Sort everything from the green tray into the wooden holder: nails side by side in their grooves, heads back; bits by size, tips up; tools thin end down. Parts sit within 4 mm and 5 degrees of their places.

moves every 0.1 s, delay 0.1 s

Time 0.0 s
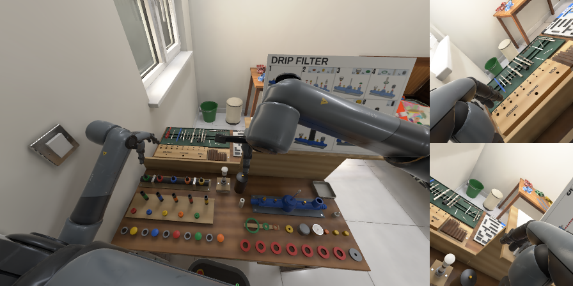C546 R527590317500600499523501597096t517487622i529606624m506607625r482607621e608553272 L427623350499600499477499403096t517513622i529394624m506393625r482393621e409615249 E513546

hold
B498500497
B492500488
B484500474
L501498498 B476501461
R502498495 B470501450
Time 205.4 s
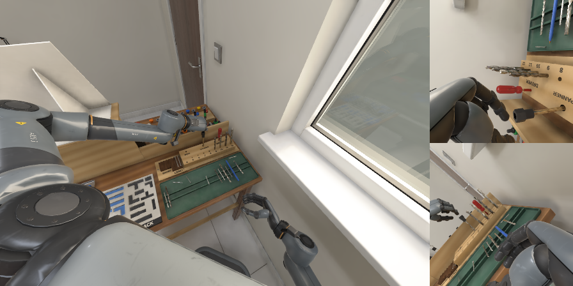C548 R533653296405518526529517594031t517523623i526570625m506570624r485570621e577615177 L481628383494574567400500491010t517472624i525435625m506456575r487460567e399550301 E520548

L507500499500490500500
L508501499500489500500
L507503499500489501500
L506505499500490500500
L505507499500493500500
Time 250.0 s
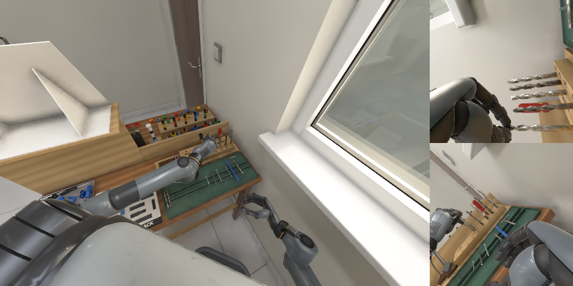C548 R533653296405518526529517594031t517523623i526570625m506570624r485570621e577615177 L493632368492524597412543482000t516462623i524445624m506455563r486457556e404606267 E520548

hold
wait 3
L501501500
L501502500
L501502500
L501502500
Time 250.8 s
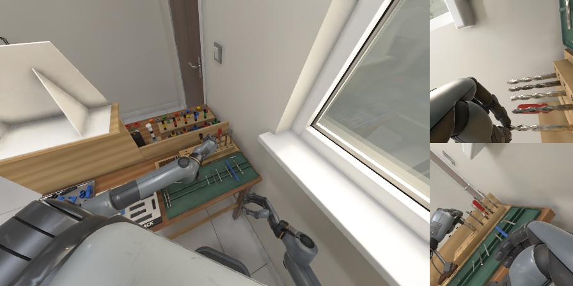C548 R533653296405518526529517594031t517523623i526570625m506570624r485570621e577615177 L493633368492524597411543482000t516462623i524445624m506455563r486457556e404606267 E520548

L501502500
L500502500
L500502500
L500503499
L500503499
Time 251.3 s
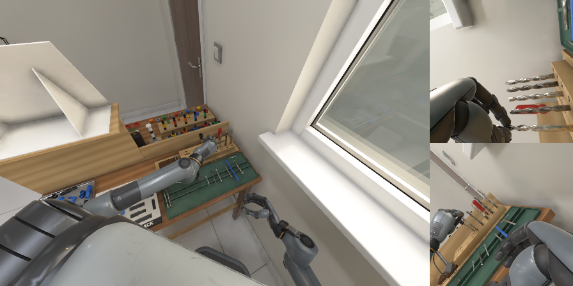C548 R533653296405518526529517594031t517523623i526570625m506570624r485570621e577615177 L493634368492524597411543482000t516462623i524445624m506455563r486457556e405607266 E520548

L500502500
L500502500
L500502500
L500503500
L499503500500500499500
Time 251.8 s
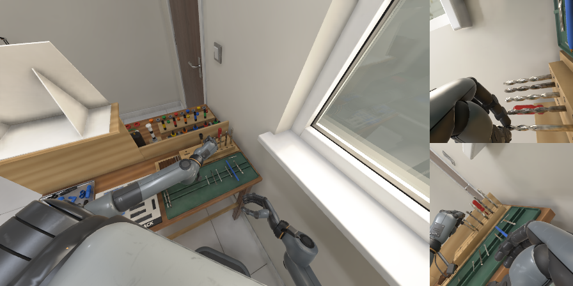C548 R533653296405518526529517594031t517523623i526570625m506570624r485570621e577615177 L493635368492524597411543482000t516462623i524445624m506455563r486457556e405607266 E520548

L499503500
L499504500500500499500
L499505500
L499505500500500499500e504505494
L499505500
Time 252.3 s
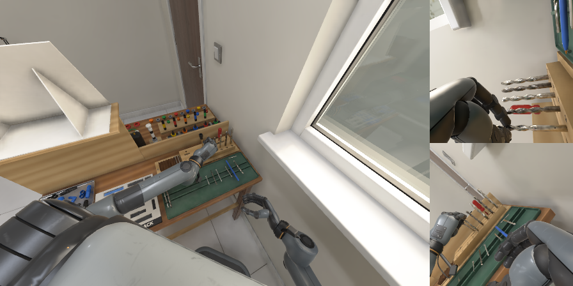C548 R533653296405518526529517594031t517523623i526570625m506570624r485570621e577615177 L493637368492524597412544482000t516462623i524445624m506455563r486457556e406609265 E520548

L500505500
L501504500
L500504500
L500503500
L500502500t503492498i499508497
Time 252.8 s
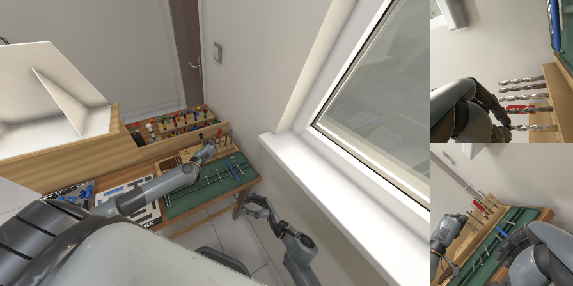C548 R533653296405518526529517594031t517523623i526570625m506570624r485570621e577615177 L493640368493524597412545482000t516462623i524445624m506455563r486457556e408610263 E520548

Lt501497499i500503499
Lt500501500i500499500
Lt500501500
Lt500501500i500498500
Lt500502500i500498500
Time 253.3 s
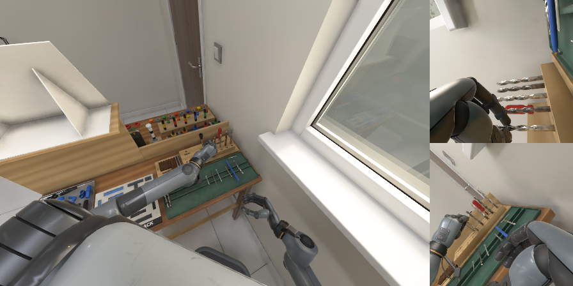C548 R533653296405518526529517594031t517523623i526570625m506570624r485570621e577615177 L493640368493524597412545482000t516464623i524443625m506455563r486457556e408611263 E520548

L500500500t500503500i500497500
hold
Lt500503500i500498500m500501505r500502504
Lt501502500i500498500m500500506r500503506
Lm500499507r500502508
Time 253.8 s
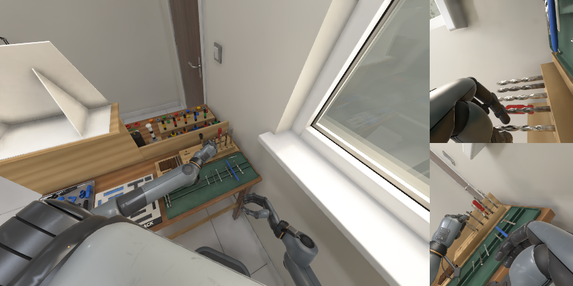C548 R533653296405518526529517594031t517523623i526570625m506570624r485570621e577615177 L493640368493524597412545482003t516467623i525440624m506456564r486458557e408611263 E520548

Lm500500506
Lt500501500m500501505r500500505
Lm500501504
hold
hold
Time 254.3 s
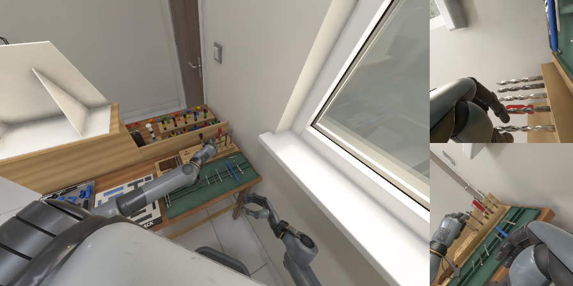C548 R533653296405518526529517594031t517523623i526570625m506570624r485570621e577615177 L493640368493524597412545482005t517469623i525439624m506456574r487460566e408611263 E520548

hold
hold
hold
L500499499t500502500i500498500
L501497495i500497500
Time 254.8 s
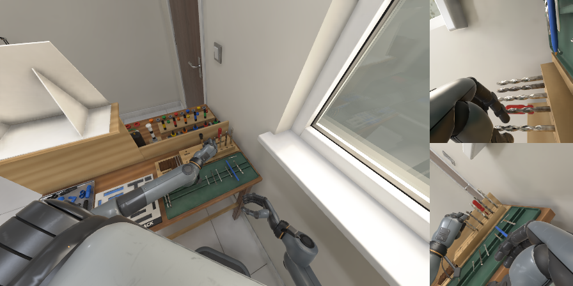C548 R533653296405518526529517594031t517523623i526570625m506570624r485570621e577615177 L493640368493524597412545482005t517469623i525439624m506456575r487460567e408611263 E520548

L502495489499501500500t500502500
L501492480497505501500
L498488472495510502500
L493487467492516504500
L489490465490520507500
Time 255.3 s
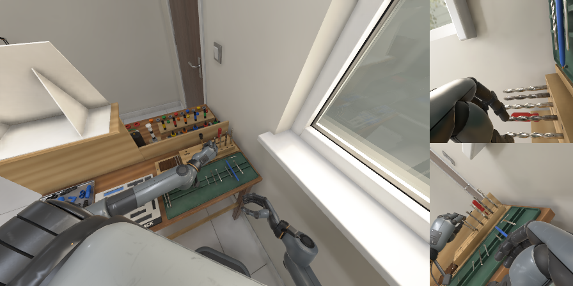C548 R533653296405517526529517594031t517523623i526570625m506570624r485570621e576615177 L493638362497527596411543485009t517471623i525436625m506456575r487460567e401605261 E520548

L484493466489523509500
L482495468489524509500
L481497472490524510500
L480500475492524511500
L478502476493523513500e491479484
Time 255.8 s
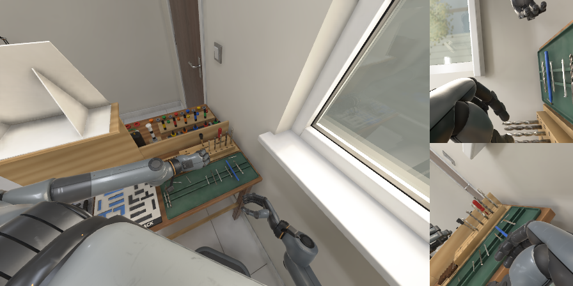C548 R533653296405517526529517594031t517523623i526570625m506570624r485570621e577615177 L486634342531548582406529519009t517471623i525436625m506456575r487460567e383575263 E520548

L476503478494522514500e492477491
L476503480495523514500e494477498
L475505480496524515500e497476506
L474506480498525517500e498474510
L473507480499525518500e500474513
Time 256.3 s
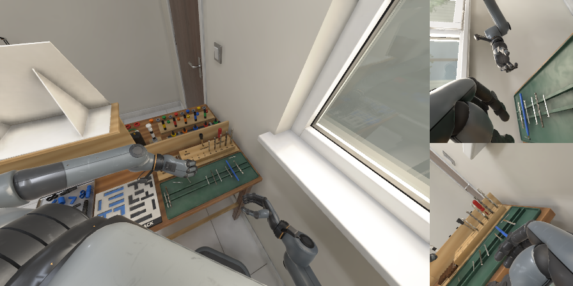C548 R533653296405517526529517594031t517523623i526570625m506570624r485570621e576615177 L475636328548566558418509556009t517471623i525436625m506456575r487460567e379563259 E520548

L472508480500526519500e501473515
L472510481502526520500e504472518
L472511483504526520500e505473517
L472512483505525519500e507473517
L474513485506524518500e508474517
